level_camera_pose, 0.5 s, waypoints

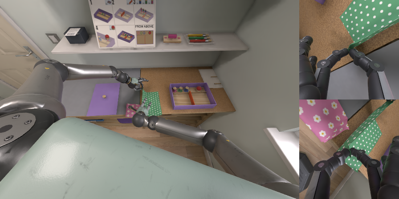R -51 688 337, 2 78 62, 48 -55 68, 0, tips 0 -8 145, 23 89 140, 0 8 149, -23 78 145. L -73 690 565, 57 79 22, -49 54 -69, 0, tips 0 9 146, 23 -78 145, 0 -8 148, -23 -78 145. Base. Head 19 57. Camera 798, 0 84 54, 100 0 0
R487672334502578562548445568000t500500500i500500500m500500500r500500500 L482673391557579522451554431000t500500500i500500500m500500500r500500500 B500500500 E500500

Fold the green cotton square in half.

R501678335499580559549449570000t500513494i500501500m500477489 L496678392554582520451550429000t500485493m500522489
